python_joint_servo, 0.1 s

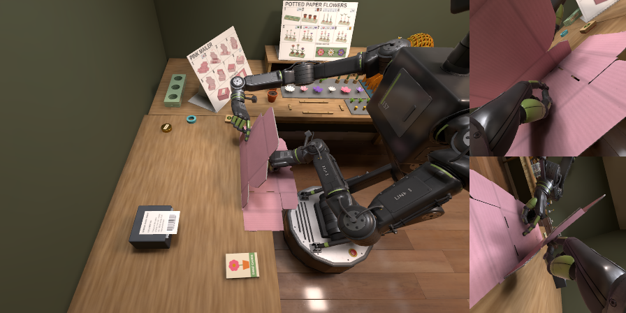R joints 59 25 -50 39 122 -82 -130, 594 -134 855, 34 56 -76, -48 80 37, 0, tips 32 78 94, 29 110 121, 5 40 64, -9 38 59, -22 37 54. L joints 49 22 -90 108 -1 -78 83, 445 -13 776, 23 -4 -97, -96 17 -23, 0, tips 32 -78 95, 29 -109 122, 6 -40 64, -10 -38 59, -22 -37 55. Torso joints 406. Base. Camera 619 548 1533, -2 -63 -77, -100 0 2
right.servo_j([1.027, 0.434, -0.879, 0.680, 2.125, -1.430, -2.277])
right.gripper.move(0.000)
right.move_thumb(0.032, 0.078, 0.094)
right.move_index(0.029, 0.110, 0.121)
right.move_middle(0.005, 0.040, 0.064)
right.move_ring(-0.009, 0.038, 0.059)
right.move_little(-0.022, 0.037, 0.054)
left.servo_j([0.859, 0.383, -1.563, 1.882, -0.012, -1.361, 1.457])
left.gripper.move(0.000)
left.move_thumb(0.032, -0.078, 0.095)
left.move_index(0.029, -0.109, 0.122)
left.move_middle(0.006, -0.040, 0.064)
left.move_ring(-0.010, -0.038, 0.059)
left.move_little(-0.022, -0.037, 0.055)
torso.move(0.406)
base.move(0.000, 0.000, 0.000)

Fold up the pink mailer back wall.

right.servo_j([1.051, 0.416, -0.930, 0.692, 2.054, -1.449, -2.308])
right.move_index(0.031, 0.108, 0.122)
right.move_ring(-0.009, 0.038, 0.058)
left.servo_j([0.859, 0.382, -1.565, 1.871, 0.017, -1.361, 1.446])
left.move_thumb(0.033, -0.077, 0.096)
left.move_index(0.027, -0.097, 0.125)
